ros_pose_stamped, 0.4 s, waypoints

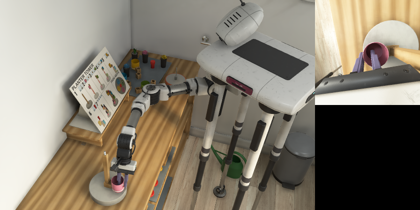R 193 695 853, -18 26 -95, 82 57 0, 20. Base. Camera -568 1269 2164, 53 -54 -66, -69 -72 4
pose: {position: {x: 0.1927, y: 0.6955, z: 0.8534}, orientation: {x: -0.456, y: -0.875, z: -0.074, w: 0.142}}
gripper: {position: 0.0199}
base: {forward: 0.0000, left: 0.0000, turn_left: 0.000}

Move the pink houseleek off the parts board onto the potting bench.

pose: {position: {x: 0.2174, y: 0.6611, z: 0.9525}, orientation: {x: -0.472, y: -0.867, z: -0.078, w: 0.141}}
